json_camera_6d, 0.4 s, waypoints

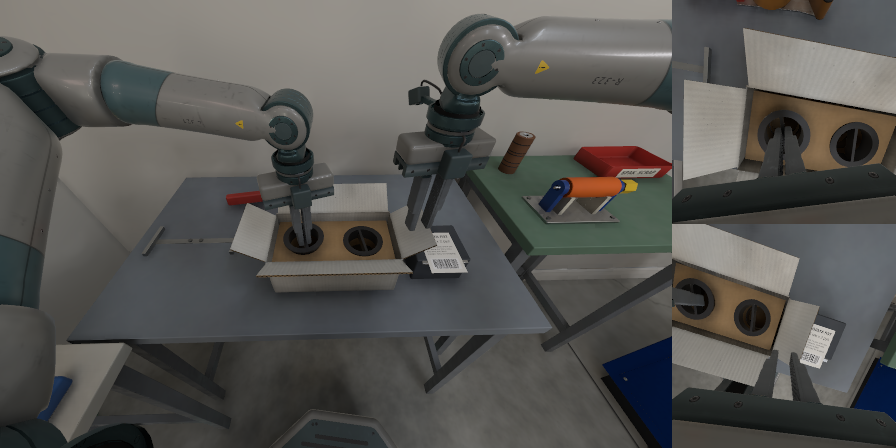R 156 -5 456, 0 72 70, 98 -13 14, 22. L -72 31 539, 0 71 70, 94 -24 24, 5. Base. Camera 503, 0 -71 -70
{"right": {"position": [0.156, -0.005, 0.456], "rotation": [-0.191, -0.685, 0.703, 0.982, -0.133, 0.138], "gripper": 0.022}, "left": {"position": [-0.072, 0.031, 0.539], "rotation": [-0.342, -0.658, 0.671, 0.940, -0.239, 0.244], "gripper": 0.005}, "base": [0.000, 0.000, 0.000]}

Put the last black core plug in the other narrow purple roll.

{"right": {"position": [0.156, -0.005, 0.456], "rotation": [-0.191, -0.685, 0.703, 0.982, -0.133, 0.137], "gripper": 0.022}, "left": {"position": [-0.072, 0.039, 0.548], "rotation": [-0.342, -0.659, 0.670, 0.940, -0.239, 0.245], "gripper": 0.000}, "base": [0.000, 0.000, 0.000]}
